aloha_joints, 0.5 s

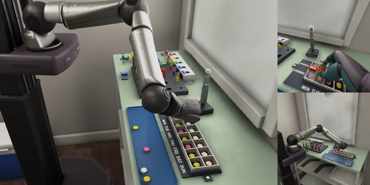R joints 2 85 -60 77 121 93 -87, 596 -164 64, -2 54 -84, 97 21 11, 5, tips 15 32 124, 16 59 125, 7 45 63, -10 43 56, -22 42 51. Torso joints 797. Base. Camera 494 -868 571, -7 86 -51, 100 8 -1
[0.039, 1.485, -1.045, 1.338, 2.118, 1.630, -1.526, 0.05, 0.015, 0.032, 0.124, 0.016, 0.059, 0.125, 0.007, 0.045, 0.063, -0.010, 0.043, 0.056, -0.022, 0.042, 0.051, 0.797, 0.000, 0.000, 0.000]

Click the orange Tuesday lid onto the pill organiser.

[0.038, 1.489, -1.040, 1.338, 2.122, 1.623, -1.530, 0.00, 0.016, 0.041, 0.122, 0.017, 0.052, 0.123, 0.007, 0.045, 0.062, -0.010, 0.042, 0.056, -0.021, 0.041, 0.052, 0.797, 0.000, 0.000, 0.000]
